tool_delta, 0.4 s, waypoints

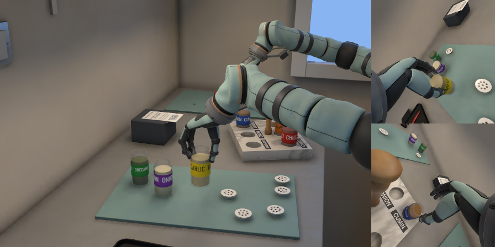R 181 384 1327, 0 100 0, -94 0 -35, 54, tips 13 6 105, 20 72 105, 5 73 105. L 31 395 869, 0 100 0, 85 0 -53, 36, tips 13 -14 104, 20 -62 105, 5 -64 105. Base. Camera 530, 0 35 94, 100 1 0

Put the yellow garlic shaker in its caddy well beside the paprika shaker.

R500500500500500500501t500499500i500500500m500500500 L500499500500500500485t501479495i499510498m500511497 B497503483
